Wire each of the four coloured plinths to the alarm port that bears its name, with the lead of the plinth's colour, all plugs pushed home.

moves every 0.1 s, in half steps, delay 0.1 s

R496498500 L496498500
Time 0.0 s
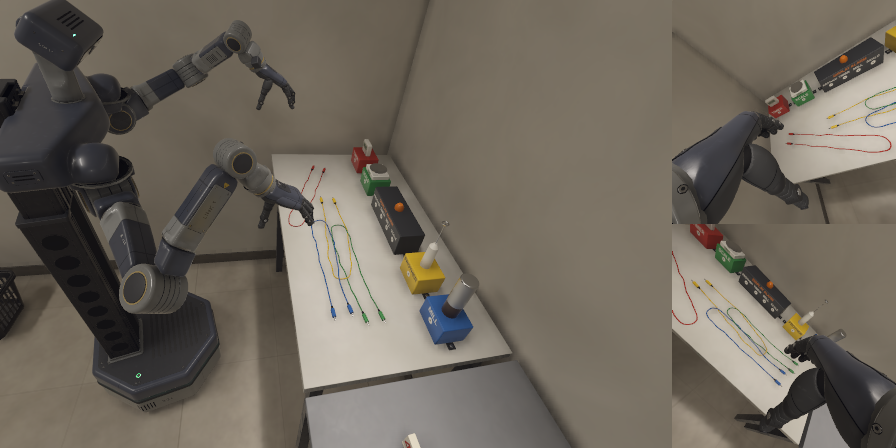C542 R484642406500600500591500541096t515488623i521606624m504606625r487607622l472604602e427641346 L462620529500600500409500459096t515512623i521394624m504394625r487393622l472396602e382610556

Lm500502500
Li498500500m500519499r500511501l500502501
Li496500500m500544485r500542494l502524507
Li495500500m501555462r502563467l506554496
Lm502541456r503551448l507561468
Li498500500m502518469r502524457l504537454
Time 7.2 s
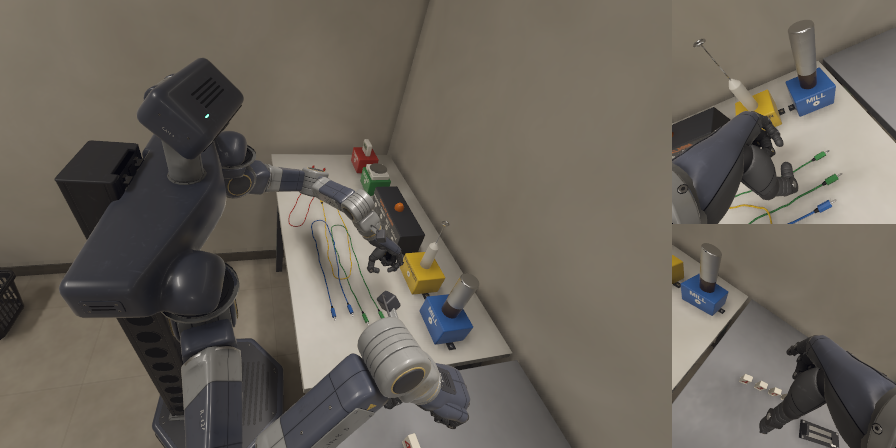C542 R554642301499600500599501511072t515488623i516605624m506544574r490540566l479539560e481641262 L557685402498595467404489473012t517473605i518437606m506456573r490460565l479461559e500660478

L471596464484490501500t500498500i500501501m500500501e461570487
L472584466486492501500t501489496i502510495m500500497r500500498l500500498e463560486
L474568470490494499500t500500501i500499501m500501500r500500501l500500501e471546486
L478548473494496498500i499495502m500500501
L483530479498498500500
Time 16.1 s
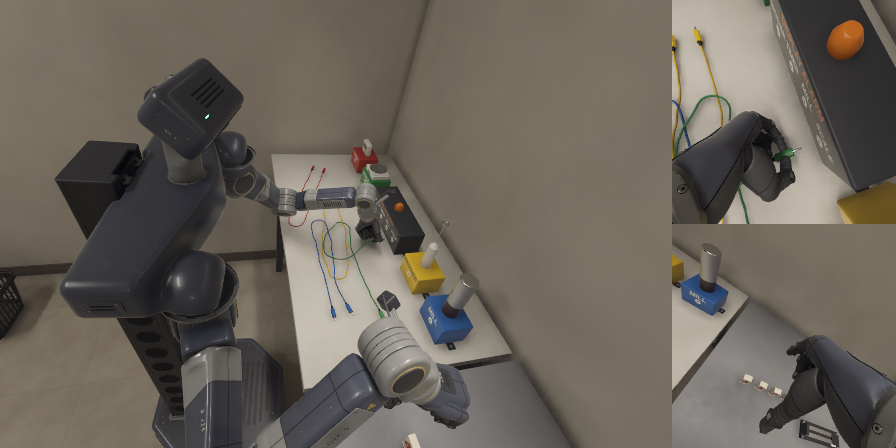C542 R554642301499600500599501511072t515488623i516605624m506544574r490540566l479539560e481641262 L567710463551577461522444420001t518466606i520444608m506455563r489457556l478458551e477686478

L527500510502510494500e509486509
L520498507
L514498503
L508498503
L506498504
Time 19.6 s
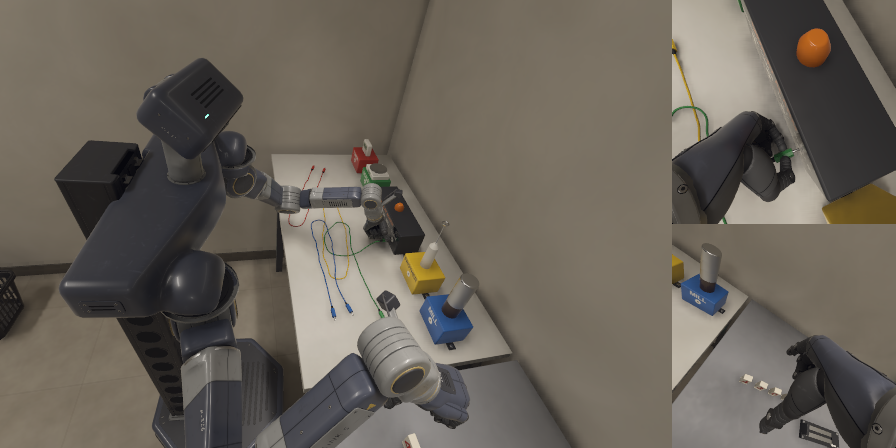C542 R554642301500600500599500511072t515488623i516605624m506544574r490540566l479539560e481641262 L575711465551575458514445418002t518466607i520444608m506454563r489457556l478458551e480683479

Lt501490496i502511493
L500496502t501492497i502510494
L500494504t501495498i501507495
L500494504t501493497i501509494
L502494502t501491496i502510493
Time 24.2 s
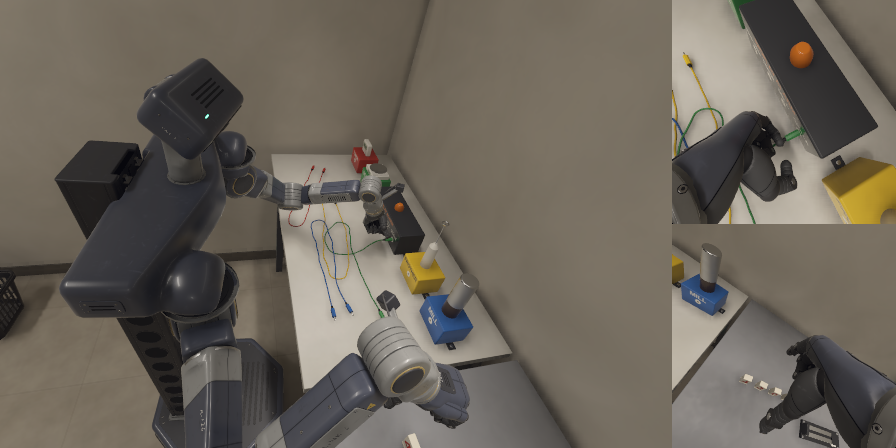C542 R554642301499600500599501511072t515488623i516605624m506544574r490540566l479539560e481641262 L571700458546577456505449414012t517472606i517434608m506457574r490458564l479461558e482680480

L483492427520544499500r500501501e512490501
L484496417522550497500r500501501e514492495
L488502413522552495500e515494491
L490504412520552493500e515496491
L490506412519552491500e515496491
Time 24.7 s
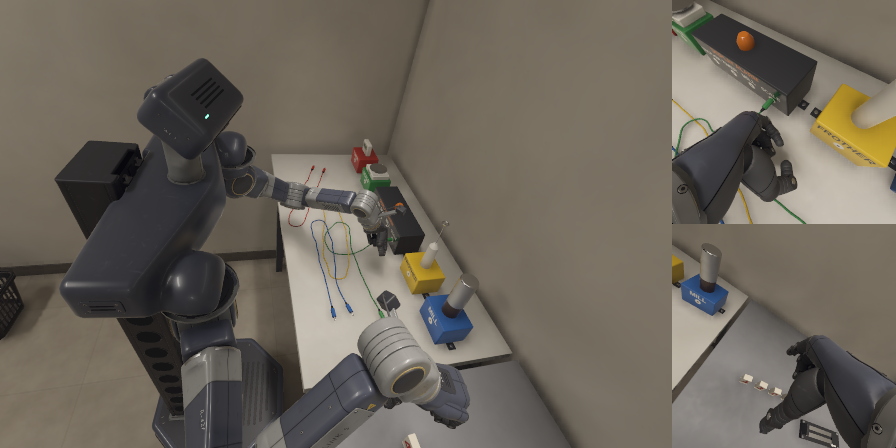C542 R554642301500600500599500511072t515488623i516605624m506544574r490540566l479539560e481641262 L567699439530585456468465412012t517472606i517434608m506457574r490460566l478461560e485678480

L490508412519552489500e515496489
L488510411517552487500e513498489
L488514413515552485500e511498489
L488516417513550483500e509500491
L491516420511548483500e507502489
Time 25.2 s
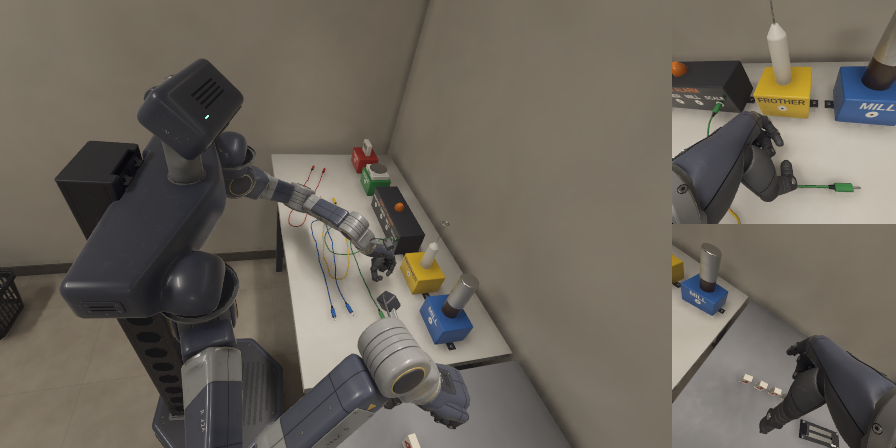C542 R554642301499600500599501511072t515488623i516605624m506544574r490540566l479539560e481641262 L564703412517590460422488438012t517472606i517434608m506457574r490460566l478461560e489677477

L491518430507540485500e505504490
L492522442505530488500e503504490
L493524456501518492500e503508486
L494522470500508496500e503508486
L495514484
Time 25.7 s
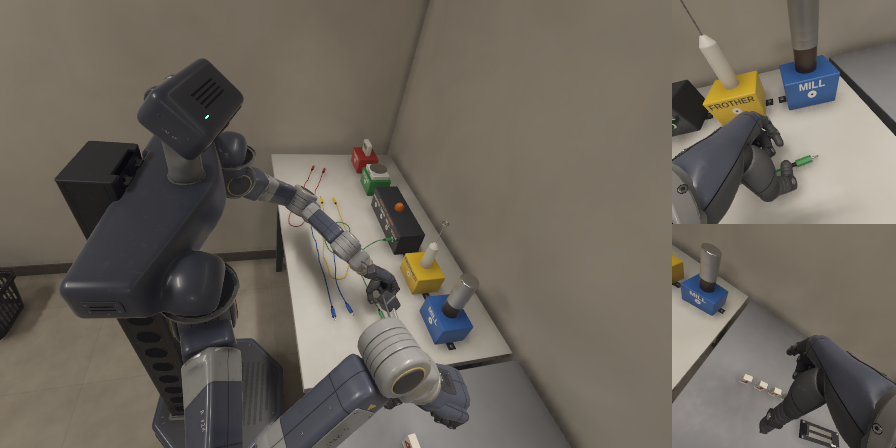C542 R554642301499600500599501511072t515488623i516605624m506544574r490540566l479539560e481641262 L562709395515591461407500463012t517472606i517434608m506457574r490460566l478461560e491678473

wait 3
L498498502
hold
L498498502
hold
hold
L502512494
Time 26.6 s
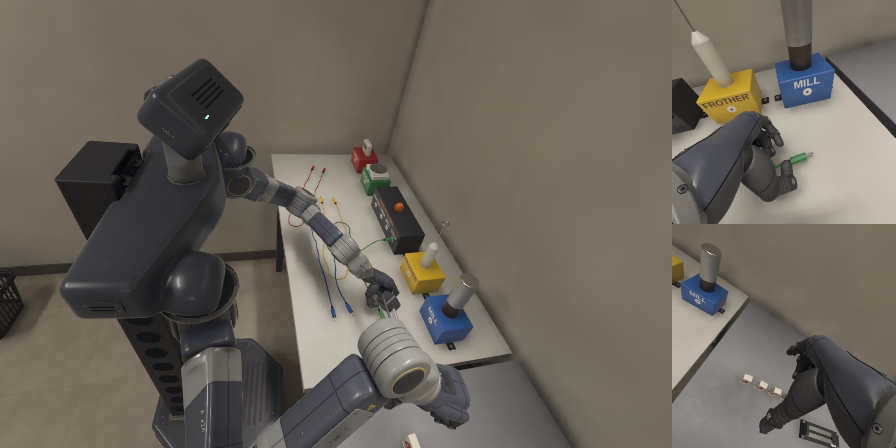C542 R554642301499600500599501511072t515488623i516605624m506544574r490540566l479539560e481641262 L562710394515591461407500464012t517472606i517434608m506457574r490460566l478461560e491679472

L503524484500502500500
L503530482
L503528486
L499526492
L498520496
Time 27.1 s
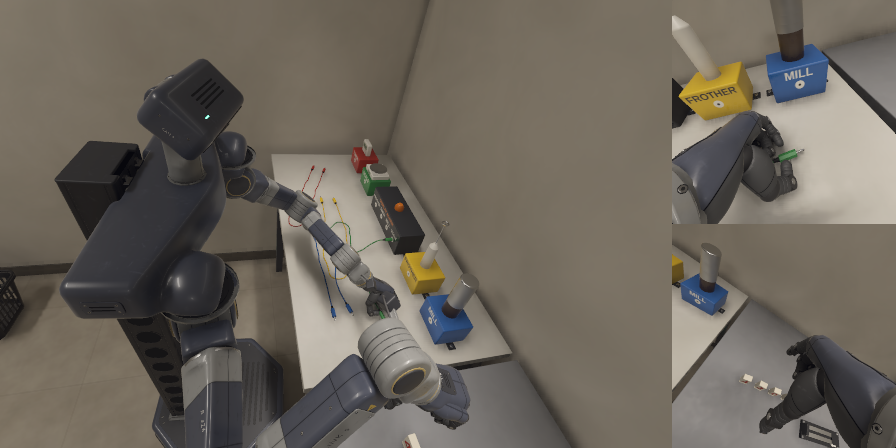C542 R554642301499600500599501511072t515488623i516605624m506544574r490540566l479539560e481641262 L563717390515591461407500464012t517472606i517434608m506457574r490460566l478461560e491681469

L498510502
L498502502
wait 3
L498500502
hold
hold
L498500500t501496500i501504500
Li501505500
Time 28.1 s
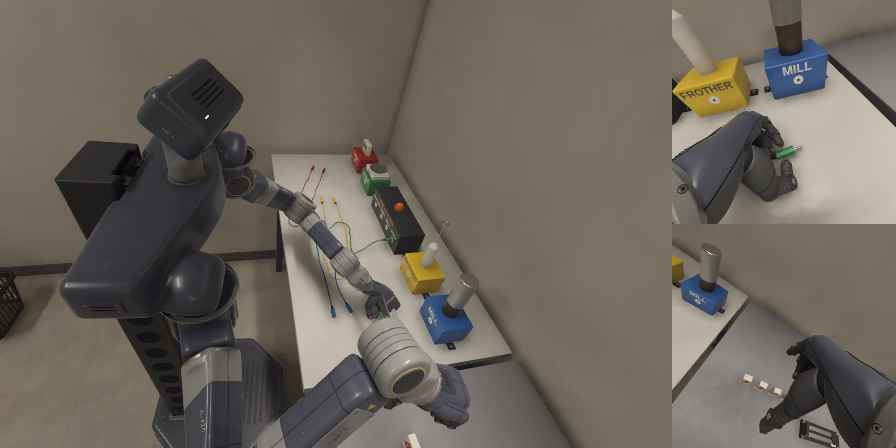C542 R554642301499600500599500511072t515488623i516605624m506544574r490540566l479539560e481641262 L563719389515591461407500464012t517472606i517434608m506457574r490460566l478461560e491682468

L500500498t500496500i500505500
Li500505500
Lt500498500i501505500
L498500500i501505500
L498498498t500497500i501505500
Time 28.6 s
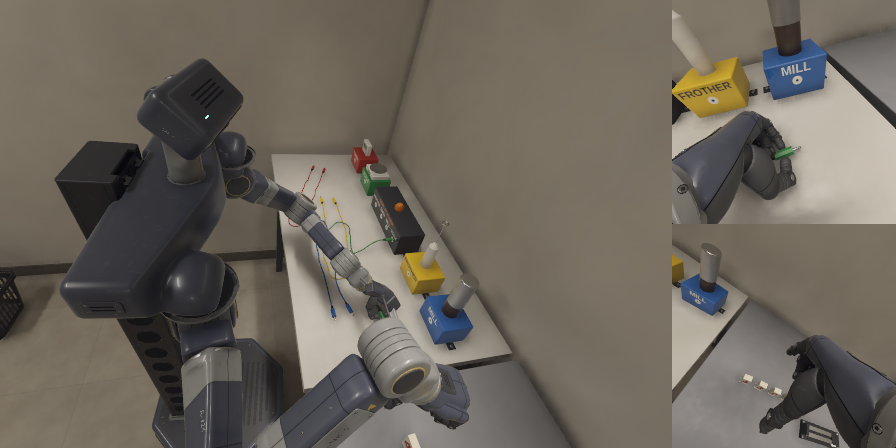C542 R554642301499600500599501511072t515488623i516605624m506544574r490540566l479539560e481641262 L564719389515591461407500464004t517468606i518440608m506457574r490460566l478461560e491682468

Lt500499499i500502498
Lt501493496i501506495m500500497r500500498l501500498
L500496500t501491495i501508494r500500497l501500497
L498484502t501496498i501504498m500500497e508488505
L496470506t501495498i501505498m500500497r500500497l501500497
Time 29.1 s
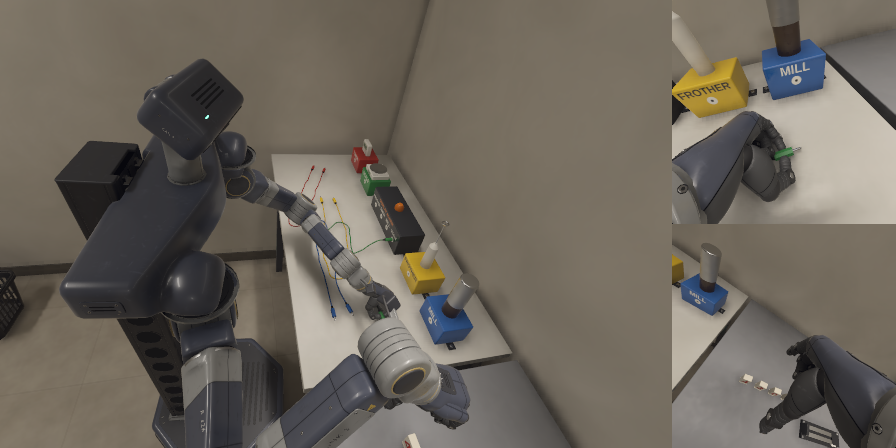C542 R554642301499600500599501511072t515488623i516605624m506544574r490540566l479539560e481641262 L564719388515591461407500464001t518466605i519443607m506457572r490460564l479461558e491682467

L495456518500496500500m500500497r500500497
L492448535500492500500t500495498i501506498m500500497l500500498
L486452563500484500500m500500497r500500497l500500498e484492533
L482464591498476502500e469498544
L481476610498472504500i501507496m500500497r500499497l500499498e453506547
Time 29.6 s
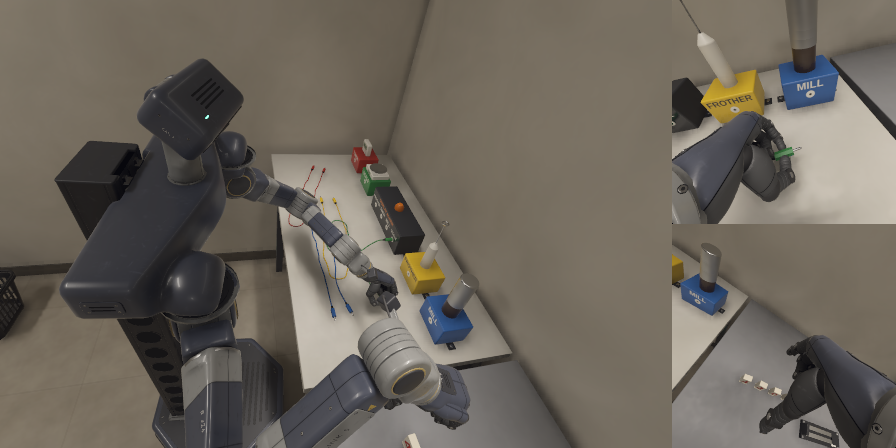C542 R554642301499600500599501511072t515488623i516605624m506544574r490540566l479539560e481641262 L563709394517591461408500460001t518466606i519443608m507456568r490460560l479461555e491679472

L480486618498470504500t501493497i501508496m500500497l500499498e443508546
L478492620498470502500t501492496i502509495e437508544
L478496620498470502500t501490495i502510494m500499498r499499499l500499498e434510539
L480496620498470504500t501491496i502509495e436508532
L480498620498470504500t501495498i500505497m500499499r500499499l500499499e438504528
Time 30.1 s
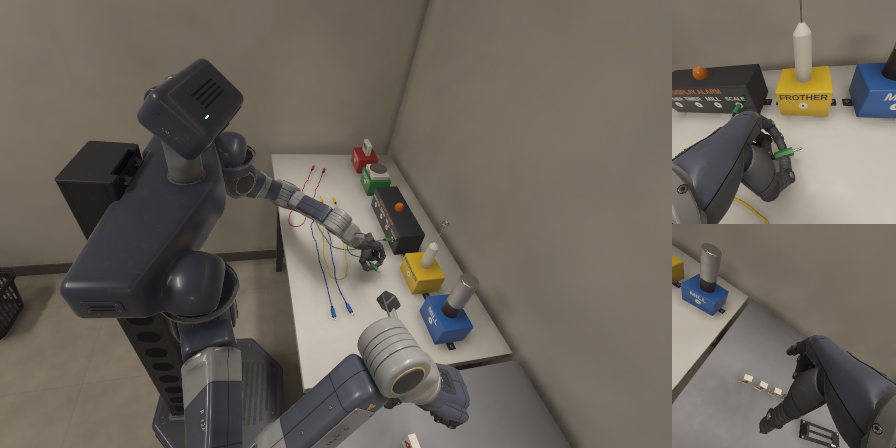C542 R554642301499600500599501511072t515488623i516605624m506544574r490540566l479539560e481641262 L557704428526590466425497434001t518466606i520444608m507456564r490459557l478459552e474681485

L478498620500470502500r500499499e440502524
L478498618498470502500e443500520
L480496618498470502500r500499499e449498516
L480496620498470502500e455498513
L480498620498470502500e459496511
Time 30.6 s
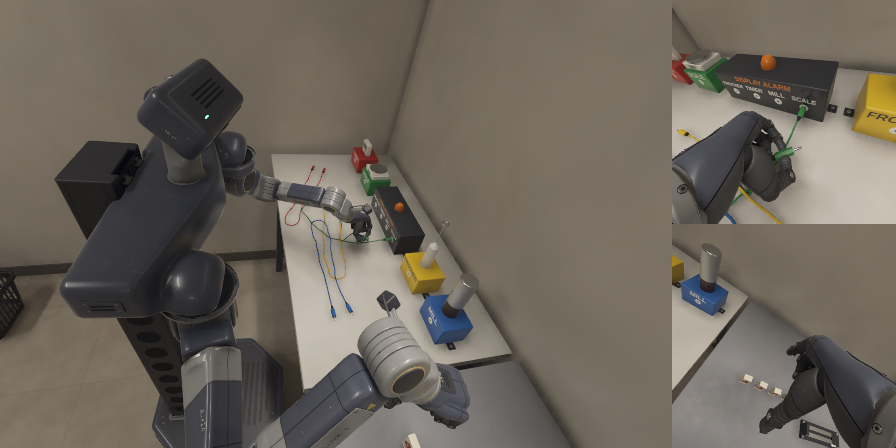C542 R554642301499600500599501511072t515488623i516605624m506544574r490540566l479539560e481641262 L552703461533590472447493416001t518466606i519443608m507455563r490458556l478458551e457682491

L480498620498468502500e465494510
L480496620498468502500e473490510
L480496620498470502500e477490512
L480498618498470500500e483488511
L480498618496470500500e489486511
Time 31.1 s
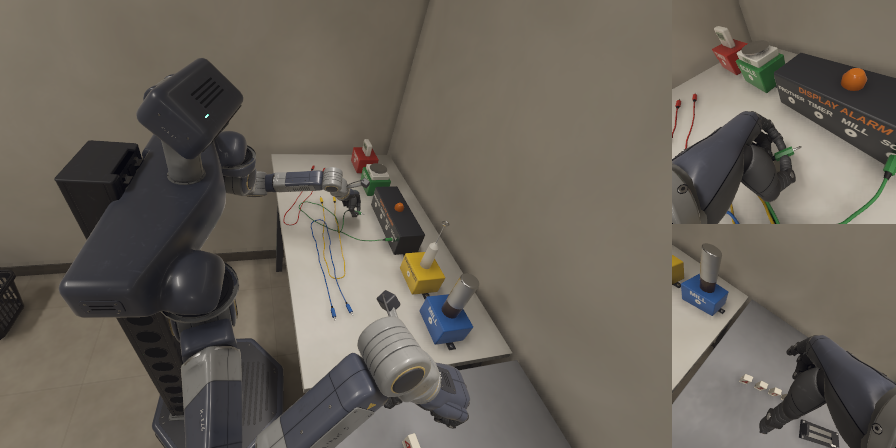C542 R554642301500600500599500511072t515488623i516605624m506544574r490540566l479539560e481641262 L547703492537591480471490405001t518466606i519443608m507455563r490457556l478458551e447680494

L480496618496470500500e495484512
L480496618498470500500e501482514
L482498617498470500500e507478516
L484500617498470500500t500494497i501506497e515476517
L490504613498470500500t500493496i501508496e525474516
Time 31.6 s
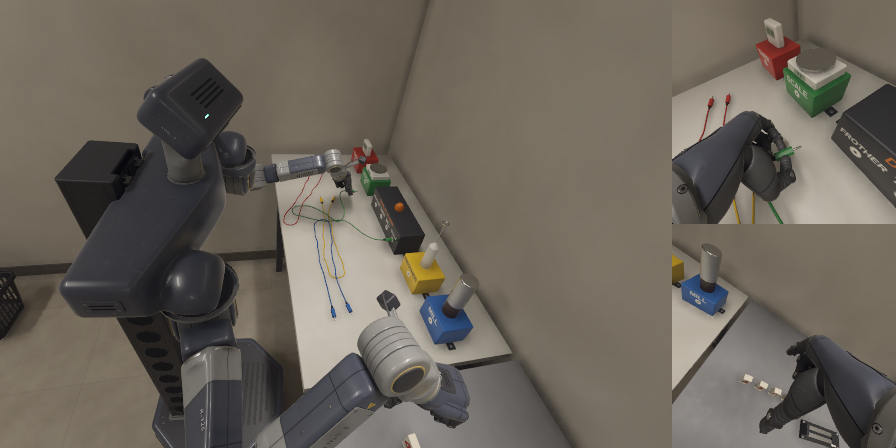C542 R554642301500600500599500511072t515488623i516605624m506544574r490540566l479539560e481641262 L542702525542590488500487401001t518466606i519443608m507455563r490457556l478458551e445676498

L497510604498472500500t500491495i501509495e533474514
L510518584500478500500t500490495i502510494e539478509
L520524559500486500500t500489494i502511493e542482505
L526526532t501488494i503512493
L527524512502498500500
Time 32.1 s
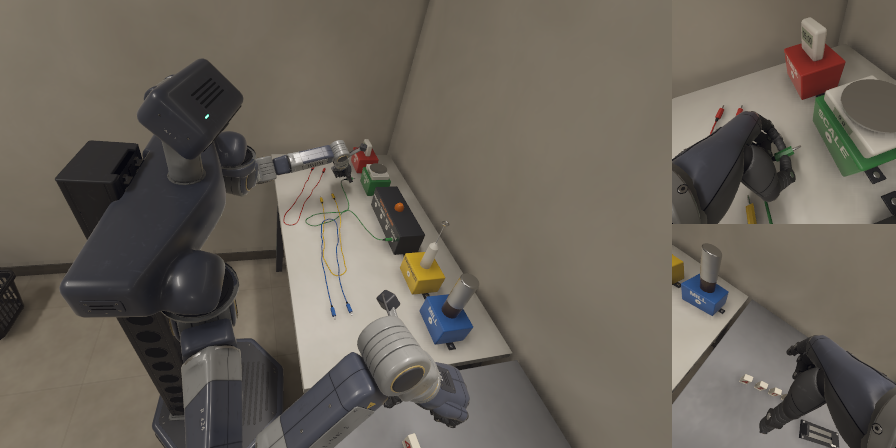C542 R554642301500600500599500511072t515488623i516605624m506544574r490540566l479539560e481641262 L542706553543590496523484404001t518465606i519444607m507455563r490457556l478458551e454669501

L516514503i502512494
Lt500492497i502508497
Lt500494498i501506497
hold
hold
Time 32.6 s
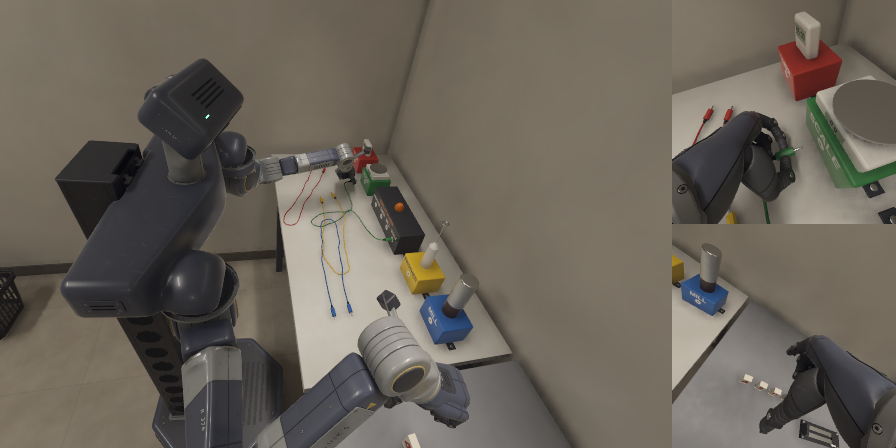C542 R554642301500600500599501511072t515488623i516605624m506544574r490540566l479539560e481641262 L547710556543590497525485404001t518466606i521444608m507455563r490457556l478458551e459669501

hold
L498500498
L498500496
hold
hold
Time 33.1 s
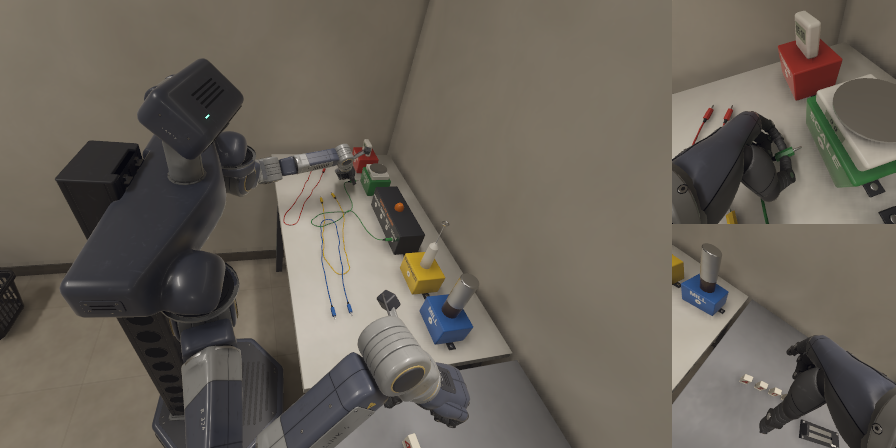C542 R554642301499600500599501511072t515488623i516605624m506544574r490540566l479539560e481641262 L547711556543590497525485404001t518466606i519444608m507455563r490457556l478458551e459669500

hold
L512498501500506498500
L526498504500510498500
L528498504
L522498504500502500500
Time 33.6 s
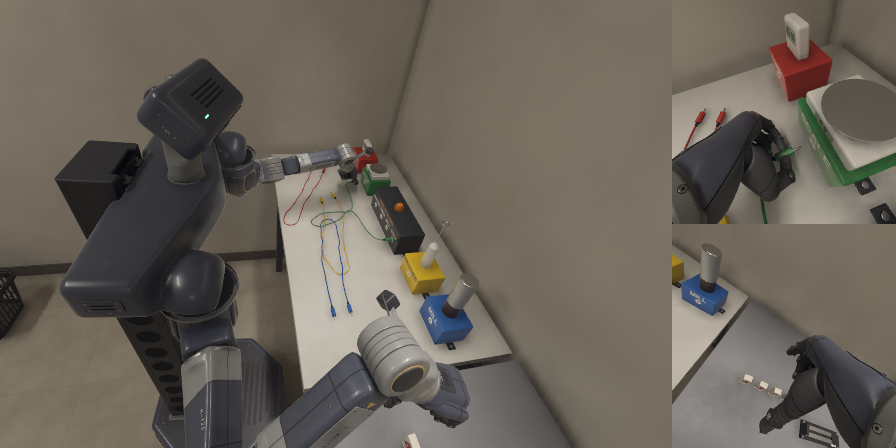C542 R554642301500600500599500511072t515488623i516605624m506544574r490540566l479539560e481641262 L550711556543590495521484403001t518466606i519444608m507455563r490457556l478458551e461668500

L514498503
L508498501
L504498502
L504498502
L504498500
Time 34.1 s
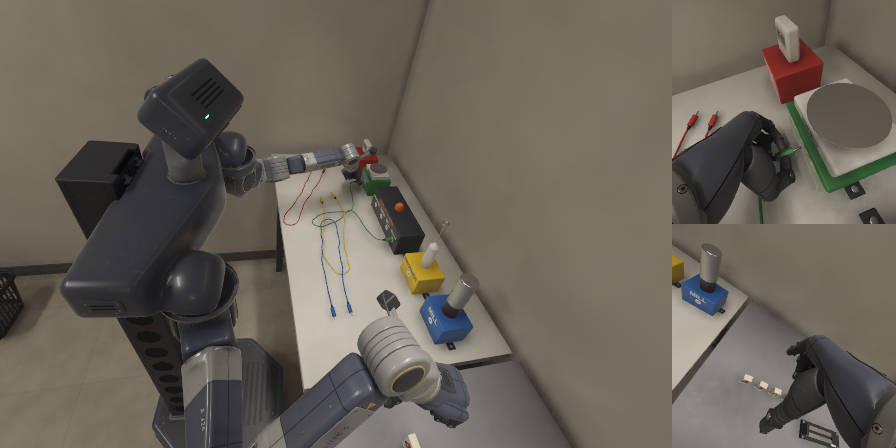C542 R554642301500600500599500511072t515488623i516605624m506544574r490540566l479539560e481641262 L554711557543590495521484403001t518466606i519444608m507455563r490457556l478458551e465666500

L504498500t501493496i501507496
Lt501491496i501509495
Lt501490495i501510494
Lt502489494i502511493
Lt503487494i503512493
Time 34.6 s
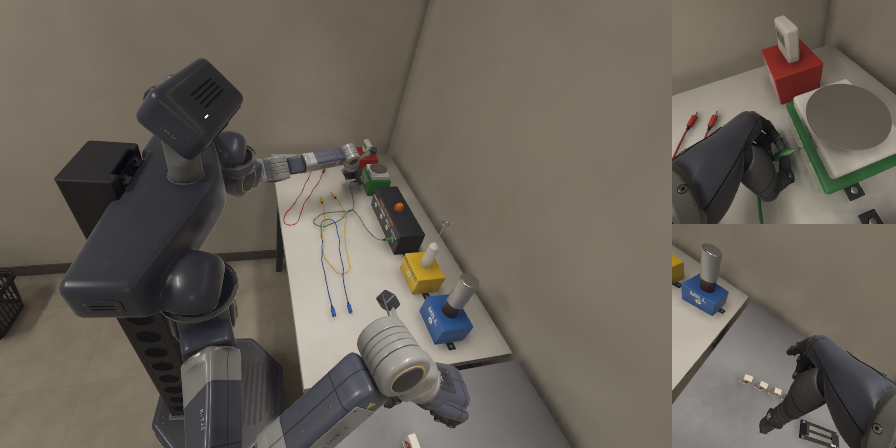C542 R554642301500600500599500511072t515488623i516605624m506544574r490540566l479539560e481641262 L554711558543590495521484403001t517466606i518444608m507455563r490457556l478458551e466666500

Lt503486493i503513492
L494498496
L488498495
L488500497t501488494i502511493
Lt501492496i502508496
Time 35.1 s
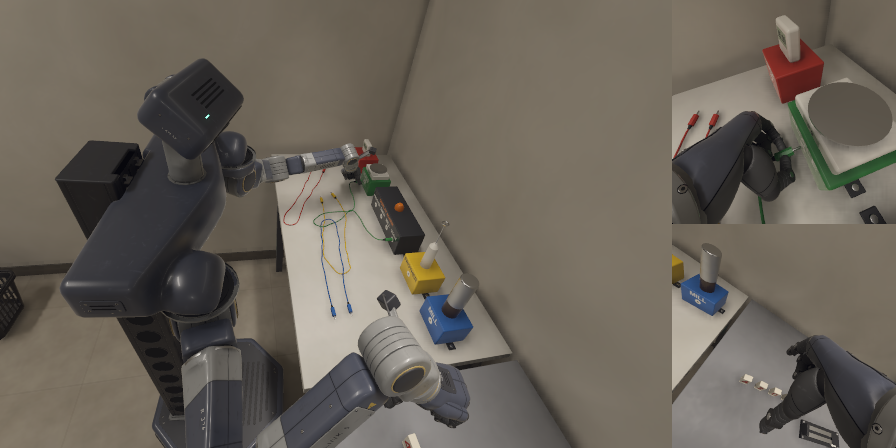C542 R554642301499600500599501511072t515488623i516605624m506544574r490540566l479539560e481641262 L553710557544590495521484403001t518465606i519444608m507455563r490457556l478458551e465667500

Lt501494497i500506496
Li497507496
Li499507496
hold
hold
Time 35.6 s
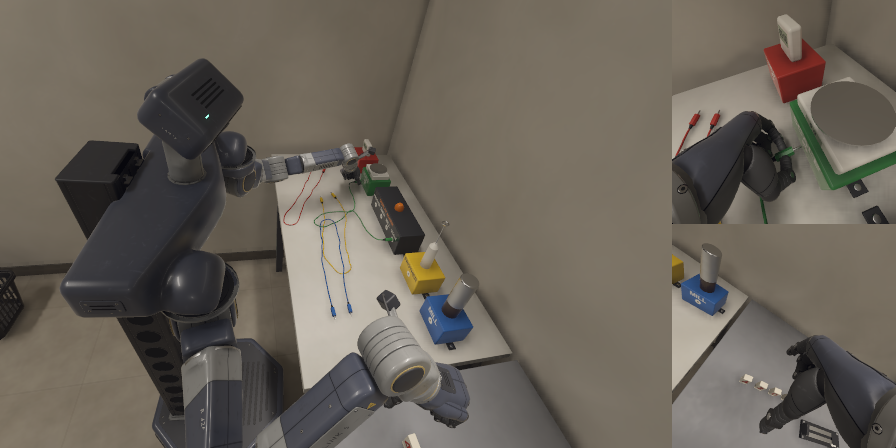C542 R554642301499600500599501511072t515488623i516605624m506544574r490540566l479539560e481641262 L553711557543590495521484403001t519466606i519444608m507455563r490457556l478458551e464667500

hold
L502502498
L504504498
L506504500
L504500502
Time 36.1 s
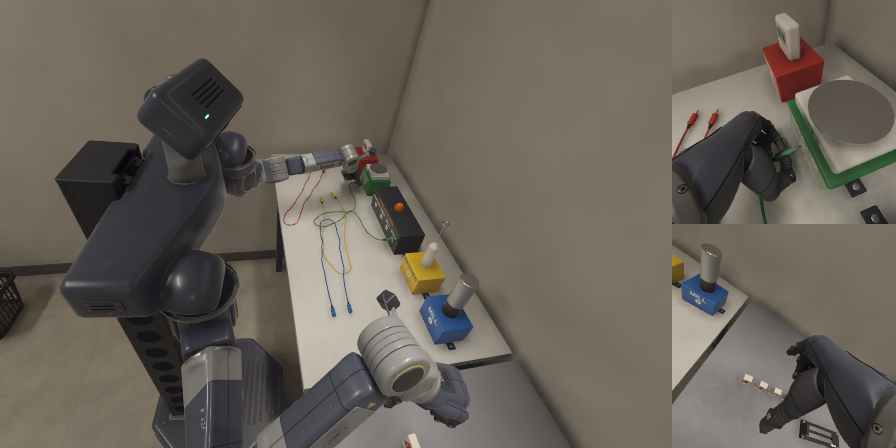C542 R554642301500600500599500511072t515488623i516605624m506544574r490540566l479539560e481641262 L553711557543590495521484403001t519466606i519444608m507455563r490457556l478458551e465667500

L504498502
L502498500
L502498500
hold
hold
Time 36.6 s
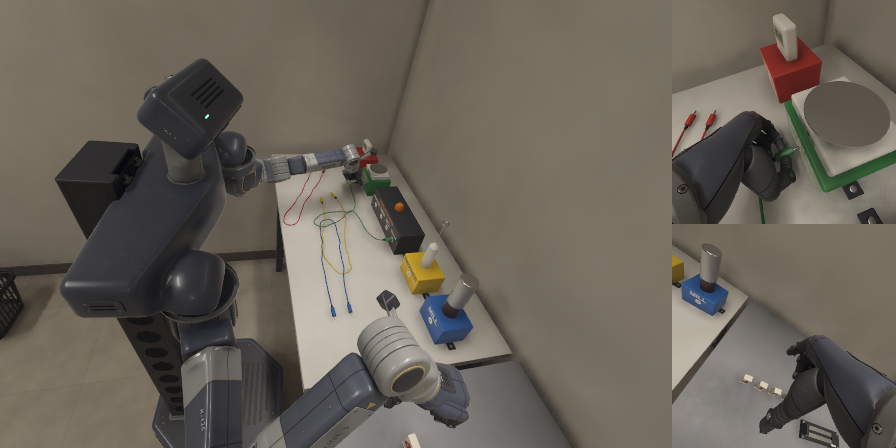C542 R554642301500600500599500511072t515488623i516605624m506544574r490540566l479539560e481641262 L555711557543590495521484403001t519466606i519444608m507455563r490457556l478458551e466666500

hold
L500496500
hold
L500494500t500493497
L500494502t500491496i502508496
L504494502t500490495i502510495
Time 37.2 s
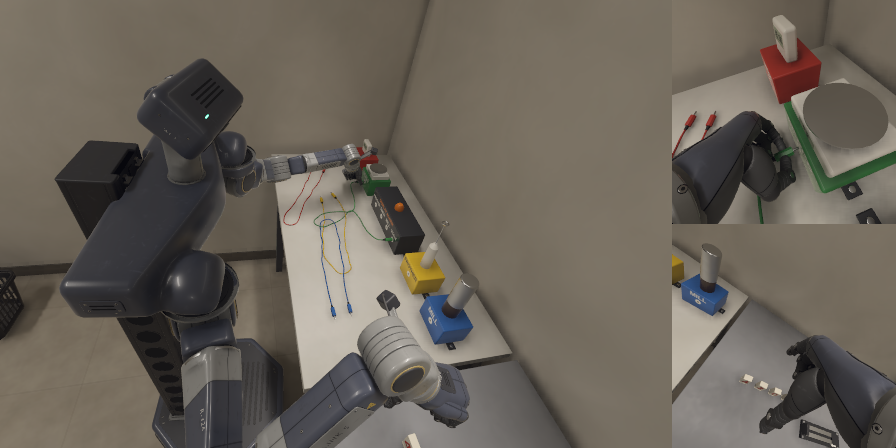C542 R554642301500600500599501511072t515488623i516605624m506544574r490540566l479539560e481641262 L555711557543590495521484403001t518466606i519444608m507455563r490457556l478458551e466666500

L506496500t501489494i502511493
Lt502487493i502513492
Lt502486493
Li503514492
hold
Lt502484491i503516489
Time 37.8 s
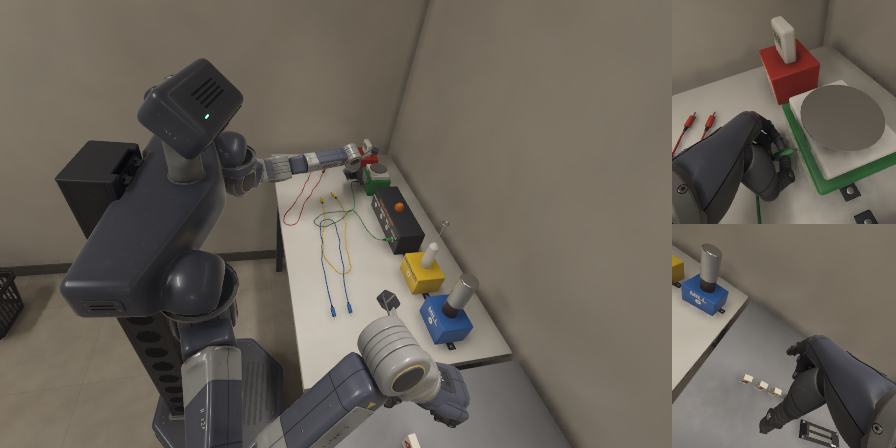C542 R554642301500600500599500511072t515488623i516605624m506544574r490540566l479539560e481641262 L556711558543590495521484403001t518465606i519444608m507455563r490457556l478458551e467665500

Lt503477485i505521483
Li505522482
L504496498t503476484i505523482
L508496499t504476484
L512496497
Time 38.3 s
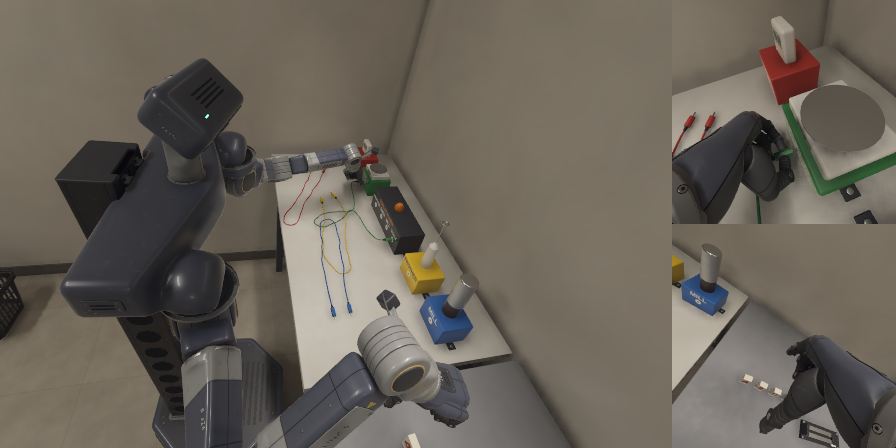C542 R554642302500600500599500511072t515488623i516605624m506544574r490540566l479539560e481641262 L556711558543590495521484403000t517465606i519444608m507455563r490457556l478458551e468665500

L514494495
L518494495
L522492493
L522492493e518484501
L520492493
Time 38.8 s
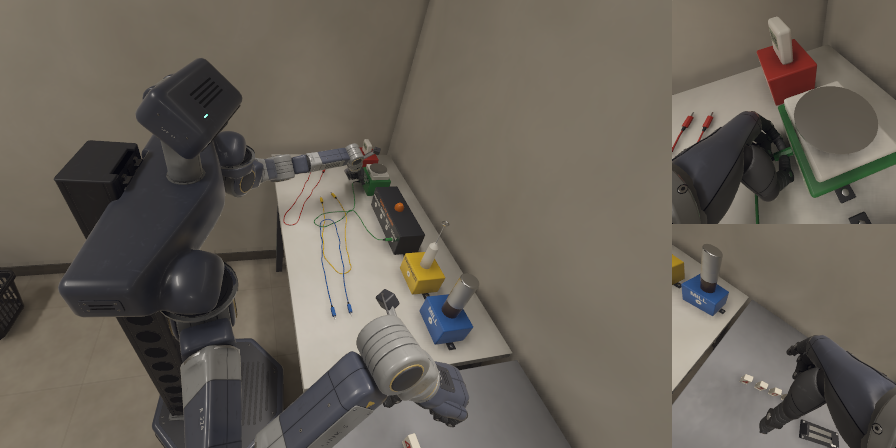C542 R554642302500600500599500511072t515488623i516605624m506544574r490540566l479539560e481641262 L558711558543590495522484404000t517464606i518443609m507455563r490457556l478458551e470664499

L522492493
L522492495
hold
hold
hold
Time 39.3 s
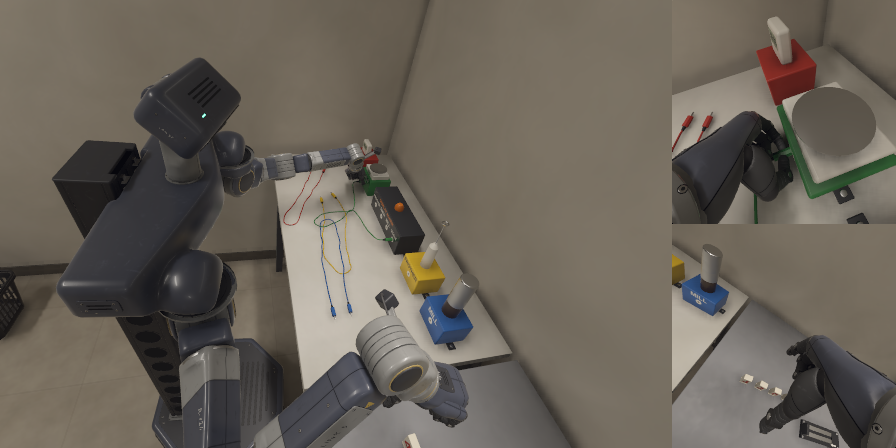C542 R553642302500600500599500511072t515488623i516605624m506544574r490540566l479539560e481641262 L558711558543590495522484404000t516464606i518443609m507455563r490457556l478458551e471663499

L526492494
L528492494
L528492494
hold
hold
L512496497t503487493i503514492
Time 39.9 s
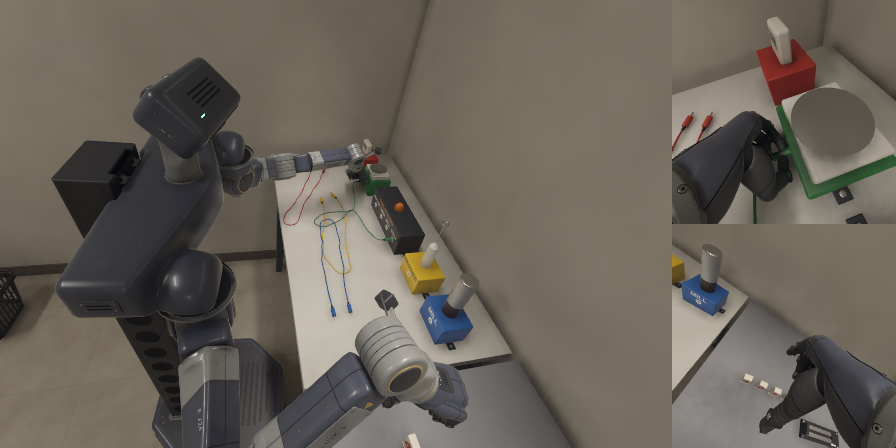C542 R553642301500600500599500511072t515488623i516605624m506544574r490540566l479539560e481641262 L558711558543590495523484404000t515464605i518443609m507455563r490457556l478458551e472662499

L500498500t501500500i500501500
L498496498t500502500i500499500
L500496498t500503500i500497500
L498496498t500504499i500497499
L494492496t500508502i499492499m500501503r500501502l500501501
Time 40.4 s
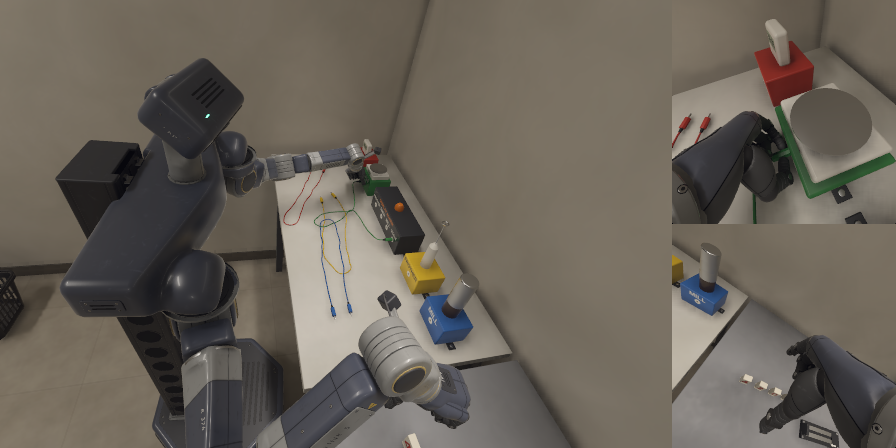C542 R554642301499600500599501510072t515488623i516605624m506544574r490540566l479539560e481641262 L559710558544590495521484403004t515467606i518440609m507455563r490457556l478458551e470663500

L484480495t501504501i499492499m500501507r500502506l501503503
L476470494i499495499m500501508r500502506l501502505
L469462482500504500500t502500500i500499500m500500506r500503504
L463458464500508500500i500501500m500500505r500500504l500500502
L462464440502516502500r500499503l500500502e444516506
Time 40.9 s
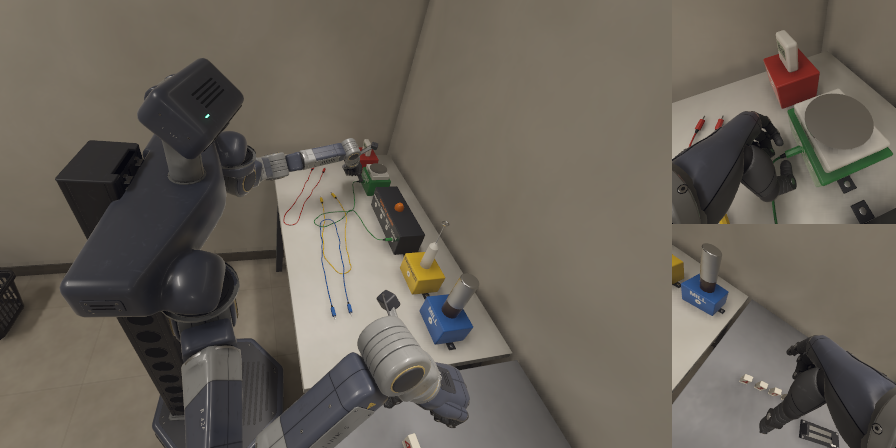C542 R554642301499600500599501511072t515488623i516605624m506544574r490540566l479539560e481641262 L553703555544590494519485403012t517472607i517433608m507456571r490460562l479461556e464664501

L464472416502526502500r500499503e440524500
L469484396502532500500l500500502e441532492
L472492386502534500500l500500502e447534486
L476498379502536500500r500500501e455534483
L480502377502536500500e461532481
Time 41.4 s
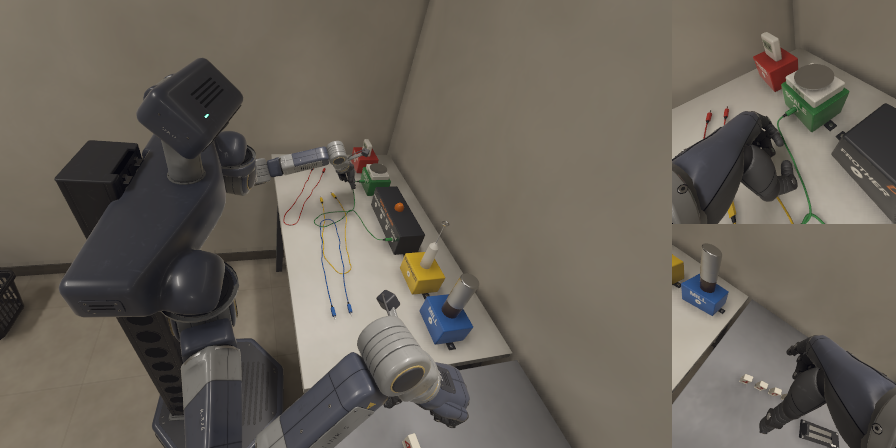C542 R554642301499600500599501511072t515488623i516605624m506544574r490540566l479539560e481641262 L544698529541590486493488401012t517472607i517433608m507457574r490460565l478461558e448672500

L482506377502536500500l501500501e466530478
L482506377502538500500e472528478
L480504377502538498500e476526478
L480504379502536498500e481522481
L482506379502536500500e487518483
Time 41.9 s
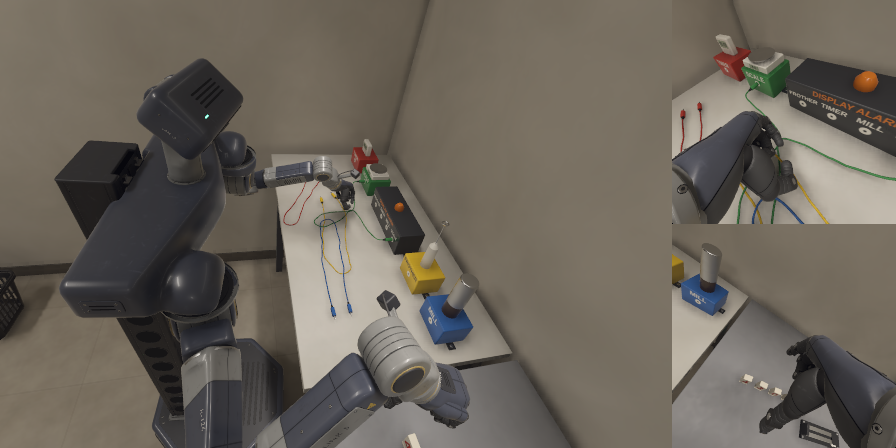C542 R554642301499600500599501511072t515488623i516605624m506544574r490540566l479539560e481641262 L539699495535590476460491409012t517472607i517433608m507457574r490460566l479461560e439680494

L482506379502536500500e493516484
L480504379502536498500e497516484
L480504381502536498500e503514488
L482504381502536498500e511512491
L482504379500536498500e522510493
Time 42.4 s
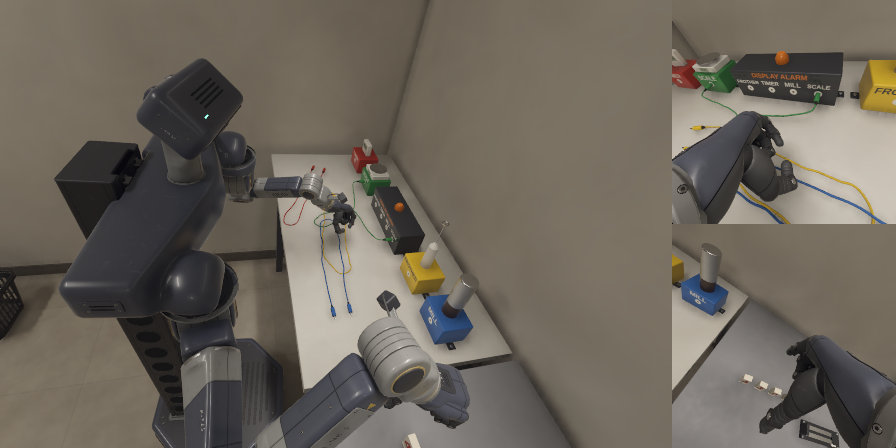C542 R554642301499600500599501511072t515488623i516605624m506544574r490540566l479539560e481641262 L534700461527591468432495427012t517472607i517433608m507457574r490460566l479461560e437685489

L480504379500534498500e528510492
L480504381502534496500e535512490
L482506381502536496500e545514487
L482506381500536498500e553514482
L482508381500536498500e557514476
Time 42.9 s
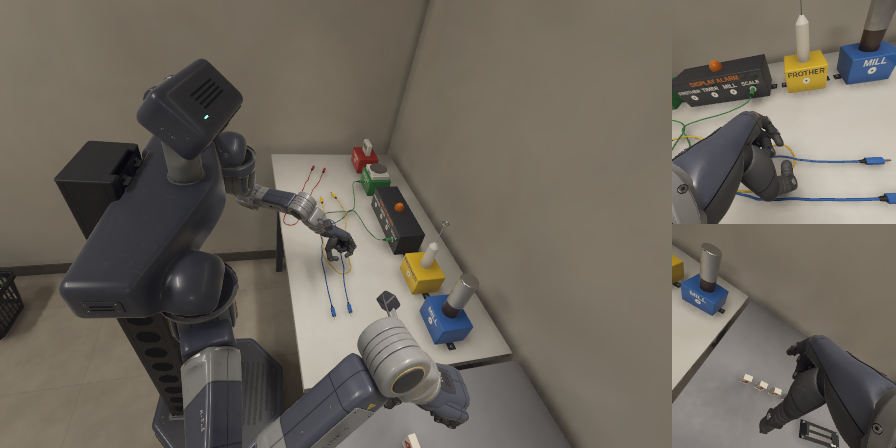C542 R554642301499600500599501511072t515488623i516605624m506544574r490540566l479539560e481641262 L530702430519591463413498451012t517472607i517433608m507457574r490460566l479461560e446688486

L480512383500534496500e556516470
L483518395500530496500e548516469
L486522411500524498500e538516467
L488526437498514498500e520514473
L491526461498506498500e507512481
